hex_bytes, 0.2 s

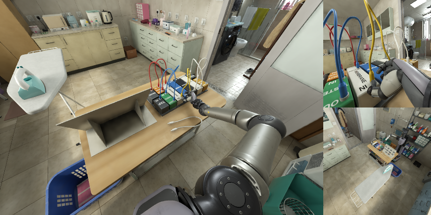R 155 521 583, -74 45 50, 40 -30 87, 11, tips 14 23 91, 14 57 91, 5 37 62, -8 34 55. Base. Head -28 48. Camera 1375, 0 74 67, 100 0 0

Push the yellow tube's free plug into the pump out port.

80E7BA748800800800DB5800800800800800800800800800800800800800800800800800
